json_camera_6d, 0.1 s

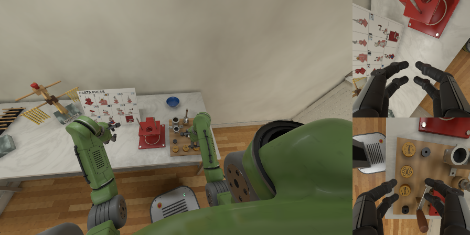R 96 152 775, -11 53 84, -21 -84 50, 58, tips 18 -37 146, 18 37 147, -18 37 147, -18 -37 147. L -368 90 657, -17 20 97, 39 91 -12, 13, tips 18 16 146, 18 -13 145, -18 -13 145, -18 13 145. Base. Camera 842, 0 -59 -81
{"right": {"position": [0.096, 0.152, 0.775], "rotation": [-0.972, 0.116, -0.205, -0.206, -0.839, 0.504], "gripper": 0.058, "thumb": [0.018, -0.037, 0.146], "index": [0.018, 0.037, 0.147], "middle": [-0.018, 0.037, 0.147], "ring": [-0.018, -0.037, 0.147]}, "left": {"position": [-0.368, 0.090, 0.657], "rotation": [0.905, -0.358, 0.229, 0.390, 0.913, -0.117], "gripper": 0.013, "thumb": [0.018, 0.016, 0.146], "index": [0.018, -0.013, 0.145], "middle": [-0.018, -0.013, 0.145], "ring": [-0.018, 0.013, 0.145]}, "base": [0.000, 0.000, 0.000]}

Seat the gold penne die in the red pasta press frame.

{"right": {"position": [0.080, 0.164, 0.779], "rotation": [-0.934, 0.262, -0.242, -0.353, -0.775, 0.524], "gripper": 0.058, "thumb": [0.018, -0.036, 0.147], "index": [0.018, 0.037, 0.147], "middle": [-0.018, 0.037, 0.147], "ring": [-0.018, -0.037, 0.147]}, "left": {"position": [-0.367, 0.089, 0.657], "rotation": [0.905, -0.359, 0.229, 0.391, 0.913, -0.117], "gripper": 0.020, "thumb": [0.018, 0.018, 0.147], "index": [0.018, -0.018, 0.146], "middle": [-0.018, -0.018, 0.146], "ring": [-0.018, 0.018, 0.146]}, "base": [0.000, 0.000, 0.000]}
